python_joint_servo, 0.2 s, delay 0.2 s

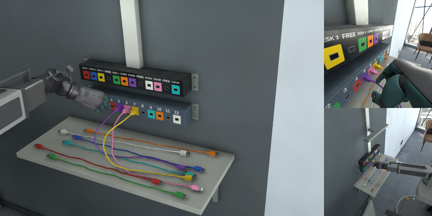R joints -14 84 93 -48 -61 120, 748 48 174, 57 7 -82, 19 -98 4, 3, tips 12 34 121, 15 70 123, 7 33 73, -8 28 67, -17 31 60. Torso joints 688. Base. Camera -254 -810 820, 76 45 -46, 49 -87 -5
arm.servo_j([-0.245, 1.461, 0.093, -0.842, -1.062, 2.099])
arm.gripper.move(0.003)
arm.move_thumb(0.012, 0.034, 0.121)
arm.move_index(0.015, 0.070, 0.123)
arm.move_middle(0.007, 0.033, 0.073)
arm.move_ring(-0.008, 0.028, 0.067)
arm.move_little(-0.017, 0.031, 0.060)
torso.move(0.688)
base.move(0.000, 0.000, 0.000)

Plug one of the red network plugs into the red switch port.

arm.servo_j([-0.258, 1.414, 0.056, -0.724, -0.828, 1.864])
arm.gripper.move(0.009)
arm.move_thumb(0.015, 0.028, 0.122)
arm.move_index(0.015, 0.068, 0.123)
arm.move_middle(0.006, 0.035, 0.083)
arm.move_ring(-0.008, 0.031, 0.076)
arm.move_little(-0.018, 0.032, 0.070)
